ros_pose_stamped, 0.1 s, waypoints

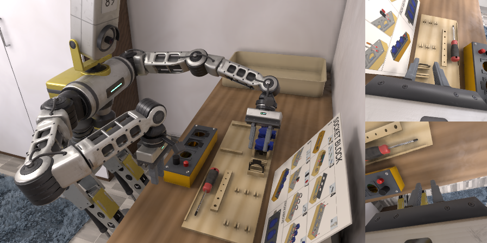R 365 -242 131, 0 0 -100, -7 -100 0, 24. L 615 3 118, -3 -68 -73, -99 10 -4, 36. Base. Camera 675 -836 707, -31 80 -51, 94 34 -4
right_pose: {position: {x: 0.3649, y: -0.2422, z: 0.1314}, orientation: {x: -0.999, y: 0.033, z: 0.001, w: 0.000}}
right_gripper: {position: 0.0238}
left_pose: {position: {x: 0.6148, y: 0.0031, z: 0.1179}, orientation: {x: 0.620, y: -0.695, z: 0.259, w: 0.256}}
left_gripper: {position: 0.0360}
base: {forward: 0.0000, left: 0.0000, turn_left: 0.000}

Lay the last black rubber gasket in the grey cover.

right_pose: {position: {x: 0.3650, y: -0.2422, z: 0.1314}, orientation: {x: -0.999, y: 0.033, z: -0.002, w: -0.001}}
left_pose: {position: {x: 0.6180, y: 0.0021, z: 0.1032}, orientation: {x: 0.647, y: -0.669, z: 0.256, w: 0.260}}
base: {forward: -0.0001, left: 0.0000, turn_left: 0.000}
